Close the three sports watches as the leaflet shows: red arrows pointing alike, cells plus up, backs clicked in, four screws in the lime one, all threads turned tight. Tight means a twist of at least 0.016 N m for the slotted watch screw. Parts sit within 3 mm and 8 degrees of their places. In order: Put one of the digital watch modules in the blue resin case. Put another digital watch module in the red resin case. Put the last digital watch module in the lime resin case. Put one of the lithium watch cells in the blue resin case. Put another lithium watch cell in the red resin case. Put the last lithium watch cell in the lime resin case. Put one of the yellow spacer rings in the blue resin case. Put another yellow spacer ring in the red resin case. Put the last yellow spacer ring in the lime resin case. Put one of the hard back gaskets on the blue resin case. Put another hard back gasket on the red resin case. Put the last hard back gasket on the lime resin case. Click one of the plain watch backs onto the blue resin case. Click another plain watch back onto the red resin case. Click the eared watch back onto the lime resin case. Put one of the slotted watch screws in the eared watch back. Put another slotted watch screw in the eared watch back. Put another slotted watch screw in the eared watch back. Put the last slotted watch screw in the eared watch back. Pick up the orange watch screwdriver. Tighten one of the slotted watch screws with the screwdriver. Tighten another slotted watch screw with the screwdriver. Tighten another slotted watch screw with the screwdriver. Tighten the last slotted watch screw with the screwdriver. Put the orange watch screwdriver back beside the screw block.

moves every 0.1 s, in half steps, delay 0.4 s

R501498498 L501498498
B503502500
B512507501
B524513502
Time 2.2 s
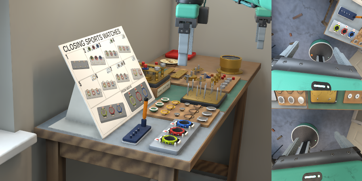C517 R608573634500600500521500598110e678532693 L531559511500600500520500598110e582517434

B535520502
B544525503
B550528503
B552529503
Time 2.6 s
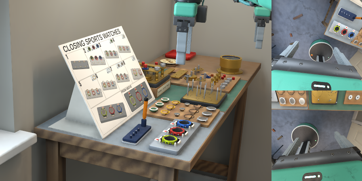C517 R603573632500600500521501598110e671531692 L526558509499600500520500598110e576517432

B551529503
B548527504
L507496497 B543524503
B534519502
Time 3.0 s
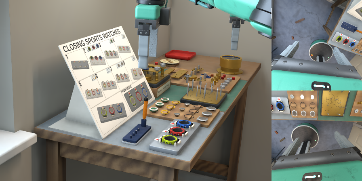C517 R575573623500600500520500598110e647531684 L499559498500600500519500598110e555517424

B523513502
B512507501
hold
hold
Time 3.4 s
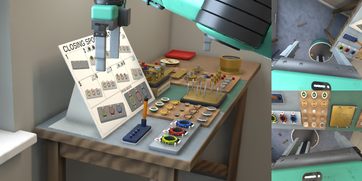C517 R557573616501600500519500598110e626532677 L482560491500600500518500598110e536517416

hold
hold
hold
hold
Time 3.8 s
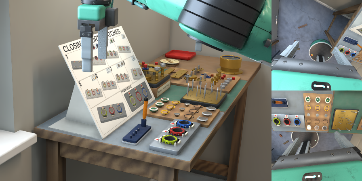C517 R555573615500600500519500598110e623532676 L480558490500600500518500598110e533517414

hold
hold
hold
R500516500500504500500
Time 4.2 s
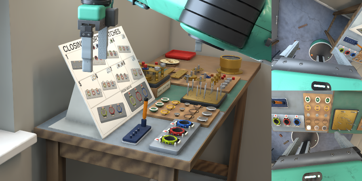C517 R554573615500600500519500598110e622532676 L479559490500600500518500598110e532517414

R499536502500508500500
R498562506500512500500
R497578508502516501500
R496582509502518501500
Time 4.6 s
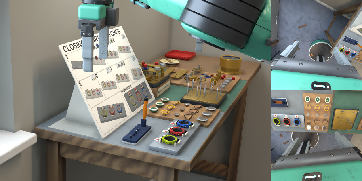C517 R554576615500600500521500598110e623532676 L480559490500600500518500598110e532517414

R497574508500518500500e499520504
R498558506499514502500e500508500
R499538502501508503500e496508499
R500518500e496504499
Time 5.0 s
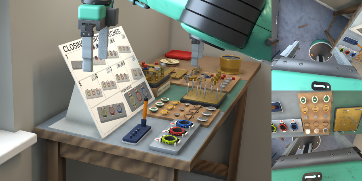C517 R553590617500600500531500595110e623538677 L480559490500600500518500598110e532517414

Re496500499
R501498498500500500500
hold
hold
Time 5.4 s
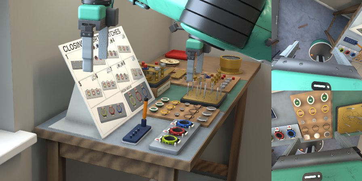C517 R552600618500600500537500593110e623539678 L480559490500600500518500598110e532517414

hold
R504496498
hold
R502496497
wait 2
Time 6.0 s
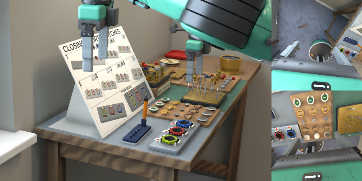C517 R552600618500600500537500593110e623540678 L480559490500600500518500598110e532517414

hold
R489506498500500500460
R476516496500500500460
R457530495500500500460
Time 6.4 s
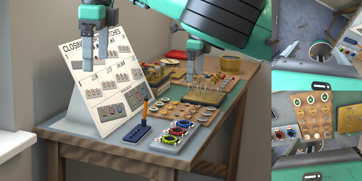C517 R552599618500600500537500593110e623539678 L480559490500600500518500598110e532517414

R443538495500500500460
R432546493500500500476
R428550492
R425552493e423502474
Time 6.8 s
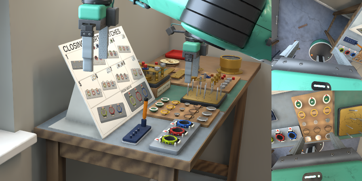C517 R547603617500600500537500593062e618539676 L480559490500600500518500598110e532517414

R428550492e425500471
R437544493e434506472
R450540495e449516479
R471534497
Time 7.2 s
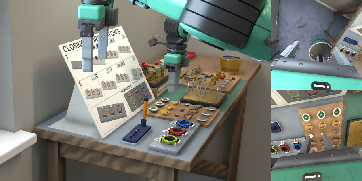C517 R531614616501600500537500593038e602540672 L479559490500600500518500598110e532517414

R487526498
R497514498
hold
hold
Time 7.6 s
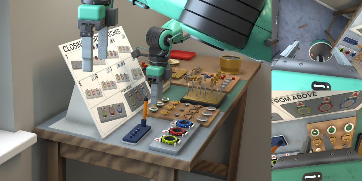C517 R520623615501600500538500593038e592542667 L479559490500600500518500598110e532517414

hold
R500504500
R500510500502500501500
R500510500
R503506499
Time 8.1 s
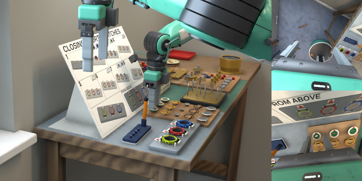C517 R520625614500600500537500593038e591543667 L480559490500600500518500598110e532517414

R503502499
hold
R501498498500500500489
hold
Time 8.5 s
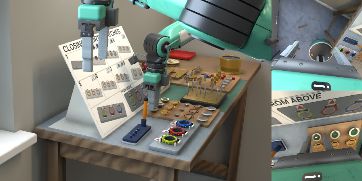C517 R519628615500600501537500593038e590544667 L479559490500600500518500598110e532517414

hold
hold
R502498501500500500497
hold
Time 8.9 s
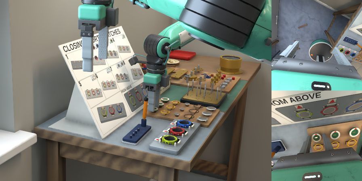C517 R519628614500600501537500593030e590544667 L480559490500600500518500598110e532517414

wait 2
R503484495
R507470490
R522464471
R538470448500502500500
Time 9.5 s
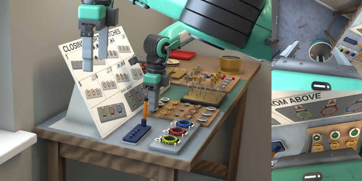C517 R519628615500600500537500593030e590544667 L480559490500600500518500598110e532517414

R549482432e490488493
R556492422e480486486
R557498420
R554498421
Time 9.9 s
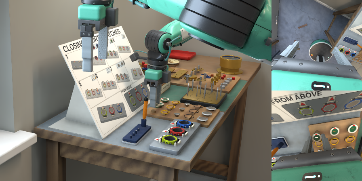C517 R524622609500600501538500592030e591541667 L480559490500600500518500598110e532517414

R550500430498502499500
R542504442
R530510460
R520512475
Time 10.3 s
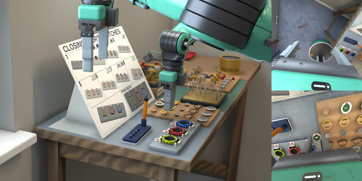C517 R534621594500600501538499592030e587539664 L480559490500600500518500598110e532517414

R511508488
hold
hold
hold
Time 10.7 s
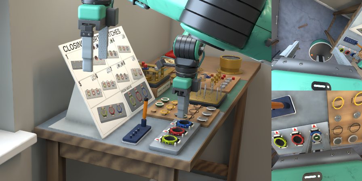C517 R542623583500600501539499592030e582540661 L480559490500600500518500598110e532517414

R502510501
R501520503
R502518501
R502508501
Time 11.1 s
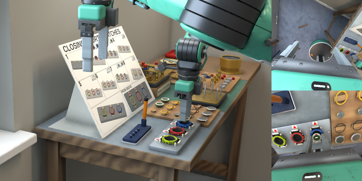C517 R542623583500600500539500592030e582540661 L480559490500600500518500598110e532517414

R501504498
hold
hold
R502504501
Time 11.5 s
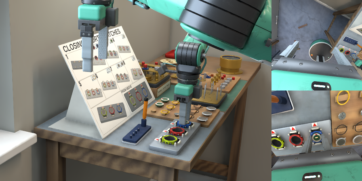C517 R542626583500600500539500592030e582542661 L480559490500600500518500598110e532517414

R500498500
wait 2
R503498499
hold
R503498499500500500508
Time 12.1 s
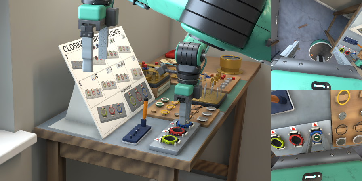C517 R542626583500600500539500592030e581542661 L479559490500600500518500598110e532517414

hold
hold
hold
hold
hold
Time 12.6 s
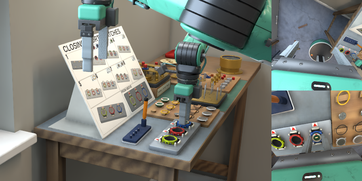C517 R542626583500600500539500592038e581542661 L480559490500600500518500598110e532517414

hold
hold
R502500501
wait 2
R503496499
R502492501
R498482511
R493474524500502500500
R484478552500504500500
R473488578502504501500
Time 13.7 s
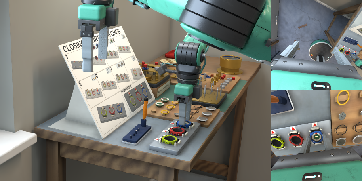C517 R542626583500600500539500592038e582542661 L479559490500600500518500598110e532517414

R467496594500506500500
R464498599500506500500e550504527
R464498602502506501500e541500518
R464498599502506501500e535506516
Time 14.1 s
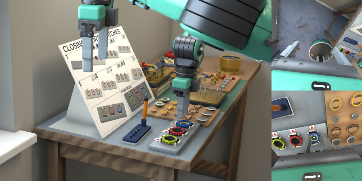C517 R538622594500600500541500591038e590541666 L480559490500600500518500598110e532517414

R468500590500506500500e524510511
R473504578502504501500e517502507
R481514552502504501500e503506502
R490516529
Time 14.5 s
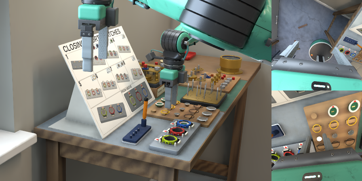C517 R531622613500600500545500589038e600542671 L480559490500600500518500598110e532517414

R497510512
hold
hold
hold
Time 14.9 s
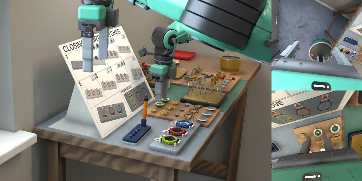C517 R525624627500600500548500588038e602544672 L479559490500600500518500598110e532516414

hold
hold
R502498497
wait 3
R501506498
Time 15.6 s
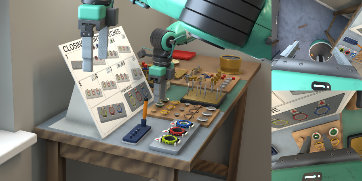C517 R525625628500600500548500588038e602544673 L480559490500600500518500598110e532516414

R501512498
R501512498
R501508498
hold
hold
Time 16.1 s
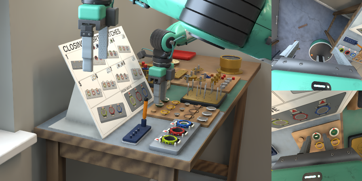C517 R525627628500600500548500588038e602544672 L480559490500600500518500598110e532516414

R501498498500500500489
hold
hold
hold
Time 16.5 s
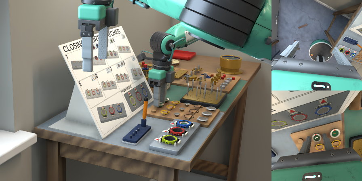C517 R525628628500600500548500588038e601545672 L480559490500600500518500598110e532516414

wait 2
R503482492
R505466479
R509464448
R516474416
R518486396e449484475
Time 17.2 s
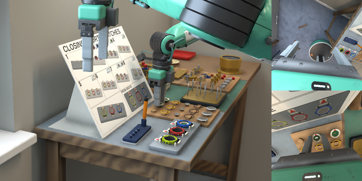C517 R525628628500600500548500588030e601545672 L480559490500600500518500598110e532516414

R518494389500502500500e439482468
R518496389
R520498390
R521500388
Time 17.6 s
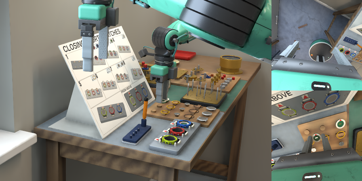C517 R527622615500600500548500588030e596542669 L480559490500600500518500598110e532517414

R520500390
R518500399498502499500e429496444
R515502411e438494448
R512508436
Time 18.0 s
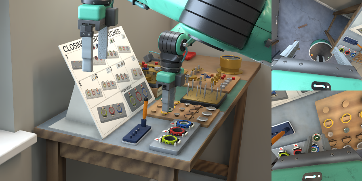C517 R531621591500600501549499587030e581540661 L480559490500600500518500598110e532517414

R510512461
R505508482499500502500
hold
hold
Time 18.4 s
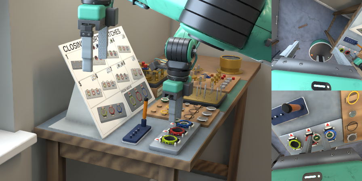C517 R535622569500600501549499587030e569539650 L479559490500600500518500598110e532517414

hold
hold
hold
R501500503
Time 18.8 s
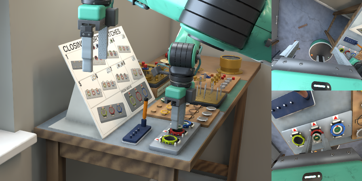C517 R535624567500600500549500587030e567540648 L480559490500600500518500598110e532517414

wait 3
R504506501
R504514501500498500500
R503514499
R501508498
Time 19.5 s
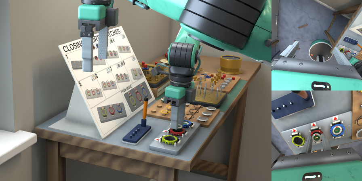C517 R535624567500600500549500587030e567540649 L479559490500600500518500598110e532517414

hold
R502502501
hold
hold
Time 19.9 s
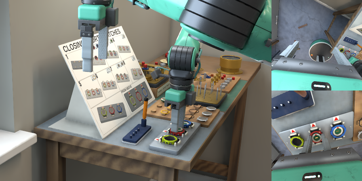C517 R535626567500600500549500587030e567542648 L479559490500600500518500598110e532517414

R503498499
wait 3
R500498500500500500508
hold
hold
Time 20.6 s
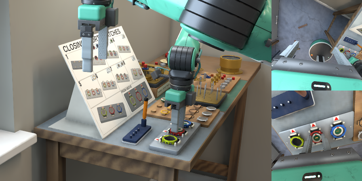C517 R535626567500600500549500587030e567542648 L479559490500600500518500598110e532517414

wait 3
R502486511
R501476527
R499476558500502500500
R499482587500504500500
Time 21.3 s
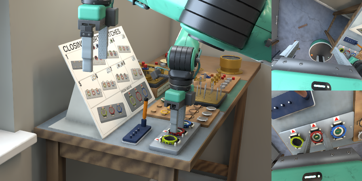C517 R535626567500600500549500587038e567542648 L479559490500600500518500598110e532517414

R498490605
R497496611500502500500e578500553
R497498611500504500500
R495498610502504501500
